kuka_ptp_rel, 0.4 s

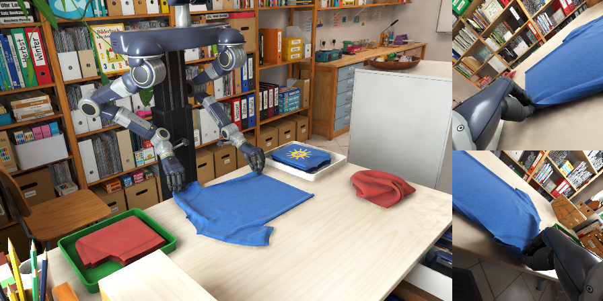R joints -29 -60 -21 109 -86 -50 108, 166 -168 32, 17 -4 -98, 96 -21 18, 0, tips 15 39 125, 22 52 126, 4 50 127, -13 47 121, -28 49 109. L joints 7 -53 -4 102 -16 14 10, 275 174 26, 42 -1 -91, -91 2 -42, 0, tips 16 -39 125, 22 -53 126, 5 -51 126, -12 -47 122, -28 -49 109. Torso joints 631. Base. Camera 1251 -853 717, -70 61 -38, 67 74 -5

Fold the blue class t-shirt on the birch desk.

R: PTP_REL {A1 -0.01, A2 -0.28, A3 1.87, A4 4.92, A5 5.27, A6 1.85, A7 -7.25}
L: PTP_REL {A1 -1.25, A2 -0.08, A3 -0.15, A4 2.89, A5 0.16, A6 -4.78, A7 0.68}
